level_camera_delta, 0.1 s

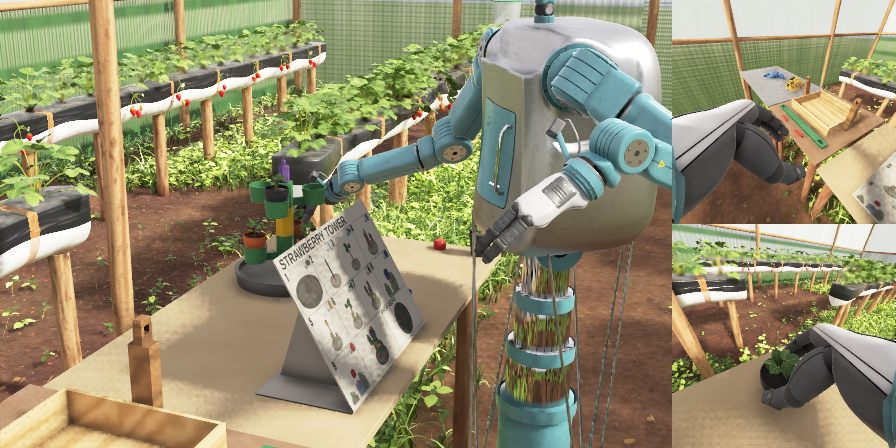R -106 722 2297, -56 82 -13, -22 0 97, 51, tips 15 11 125, 21 79 126, 4 76 126. L 227 409 1205, -54 76 35, 55 0 84, 53, tips 15 -13 124, 21 -81 125, 4 -81 125. Base. Camera 1520, 0 30 95, 100 0 0

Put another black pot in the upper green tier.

R500500500500500500483t500510499i500494499m500499499 L500500500500500500501t500500500i500500500 B500500500
